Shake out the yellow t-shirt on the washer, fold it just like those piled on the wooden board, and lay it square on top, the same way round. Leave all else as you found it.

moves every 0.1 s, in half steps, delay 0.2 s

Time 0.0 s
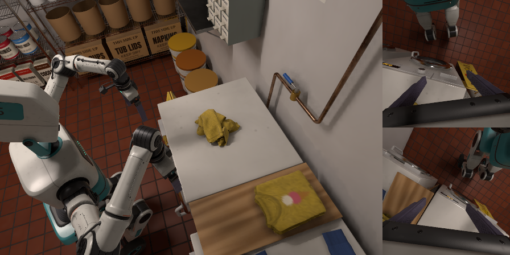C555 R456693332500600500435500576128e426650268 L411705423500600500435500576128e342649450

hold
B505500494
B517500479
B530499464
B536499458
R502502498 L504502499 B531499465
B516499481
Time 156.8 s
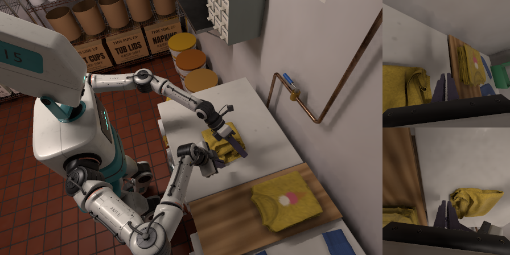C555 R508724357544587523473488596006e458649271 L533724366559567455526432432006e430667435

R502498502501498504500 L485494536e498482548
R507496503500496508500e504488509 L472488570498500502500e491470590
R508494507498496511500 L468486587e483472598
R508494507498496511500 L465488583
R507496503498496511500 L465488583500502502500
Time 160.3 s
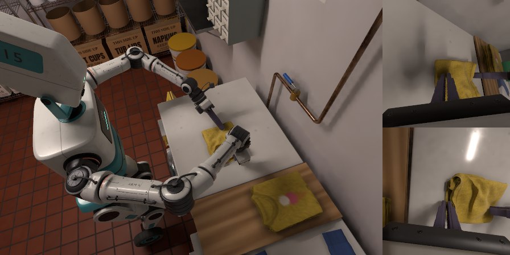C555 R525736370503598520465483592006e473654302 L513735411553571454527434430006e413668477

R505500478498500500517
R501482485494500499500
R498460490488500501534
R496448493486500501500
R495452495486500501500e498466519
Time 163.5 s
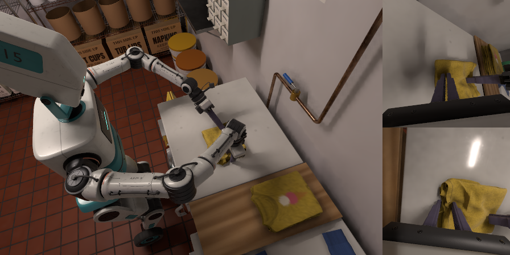C555 R518739374497599510467489594035e474655310 L513735411553571454527434430006e413668477

R499504504500500500495
R499502504
R499502504500500500494
R499502506
R499504504500500500494
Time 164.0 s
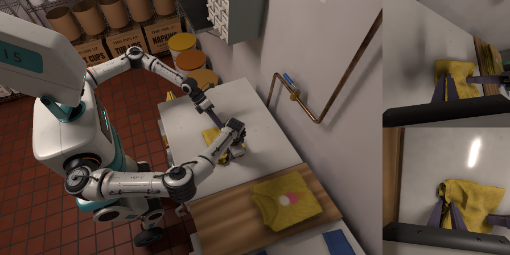C555 R518739375497599510467490594024e474655311 L513735411553571454527434430006e413668477

R497504505
R497502505500500500496
R497502507
R499502506498500500495
R499502504
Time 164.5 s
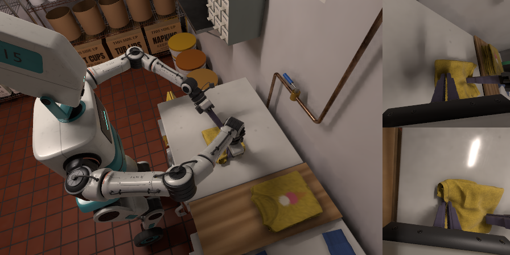C555 R517739376497599510467490594007e474655312 L513735411553571454527434430006e413668477

R499502504500500500500
R499502504
hold
hold
hold
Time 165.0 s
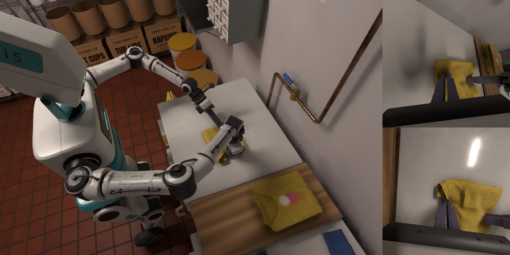C555 R517739377497600509467490594004e475655313 L513735411553571454527434430006e413668477

hold
R498496500 L495484507
R498490502 L493468514
R498486502 L491460516
R499484504 L489462517
R497474505 L484462530e475478528
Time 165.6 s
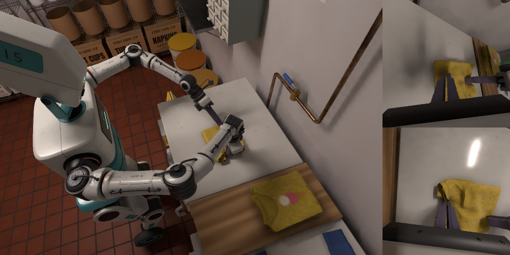C555 R517738378497600510467490594004e474654313 L512731413553571454527434430006e412666479

R497464507 L476462542498500500500e467480536
R498460509498500500500 L471462547498500498500e462486539
R498462509e500490510 L471464547498500498500e459488538
R497462507498500498500e498480509 L471466547e461490535
R499462504e496472509 L473464547496500501500e460492533
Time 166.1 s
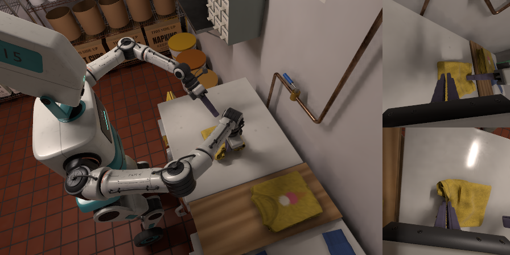C555 R516730379497600509467491594004e474651313 L506720422554570454527433430006e404661487

R498460509498500498500 L471462547e459494529
R498466509 L473466545498502500500e462492525
R499478504498502500500 L485478526
L495494507
L500500500500500500500
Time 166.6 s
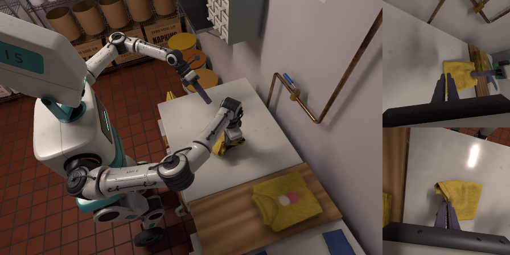C555 R516720381498600507467493594004e473645316 L498711435554569452527432432006e393658495

hold
L500500500
hold
L502500500
L502500500
hold
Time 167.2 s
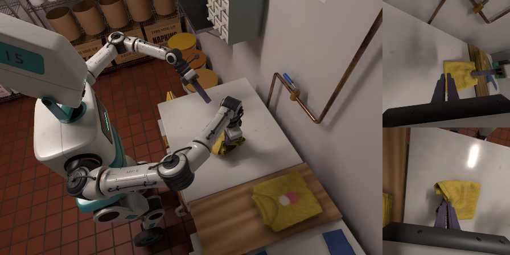C555 R516720381498600507467493594004e473645316 L498711435554569452527432432006e392658496

hold
R498484509 L493496514
R495468515 L488490527
R494460520498500498500 L485488532
R494462518 L483490533
R496462519 L484488530
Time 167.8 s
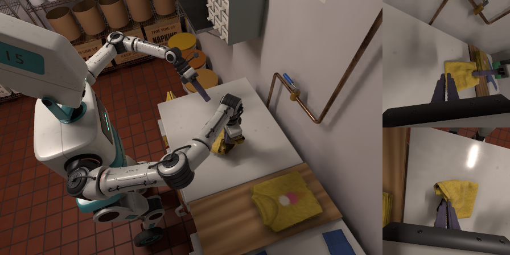C555 R515716383498600507467493594004e473644317 L497710438554569452527432432006e390658497

R496462519498500500500e495480524 L484488530
R494462520e493476522 L484488530
R494462518 L486490530
R495462513498500498500 L490496519
R496462511
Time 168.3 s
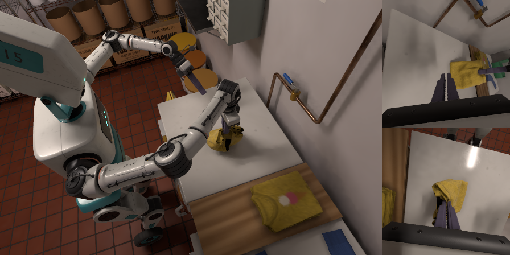C555 R514706388498600505467495594004e471639323 L492706446554569452527432432006e384658500

R498462511498500498500
R498462511496500499500
R496462511 L500500500500500498500
R496462509
R500464500498496498500
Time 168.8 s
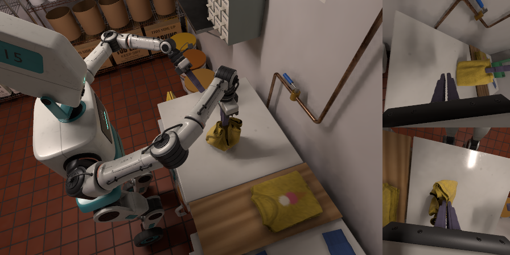C555 R513695391499600503467497594004e469635329 L491706448554569452527432432006e382658501

R505466493497494497500
R504466491499494494500
R504466489499494494500
R504464489499494494500
R506466490501494496500e490478494
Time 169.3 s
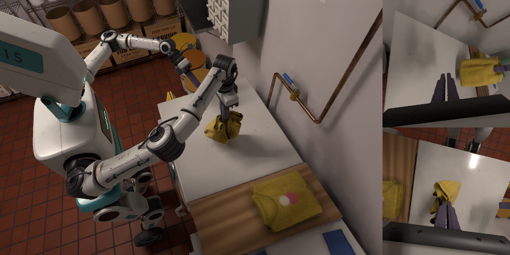C555 R513686391502600501463499593004e467631331 L491706448555568452526431432006e382658501

R507472486501490496500
R510478479499484494500
R511480477499482494500
R511480477499482494500
R509480477501482494500
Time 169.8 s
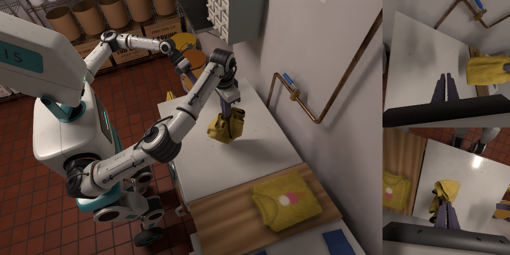C555 R515678387506600502455501589004e466626328 L491706448555568452526431432006e382658501

R509480477501482494500
R511478477499482494500
R510480479499482494500
R506490489499488496500
R501498496
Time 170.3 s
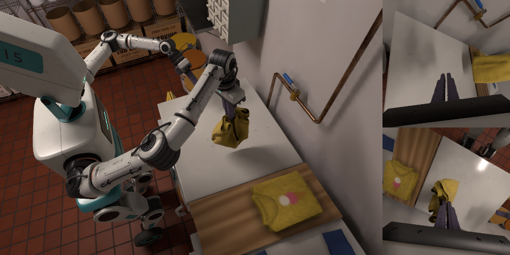C555 R518672381512599503441504580004e465624321 L491706448555568452526431432006e382658501

hold
hold
hold
hold
hold
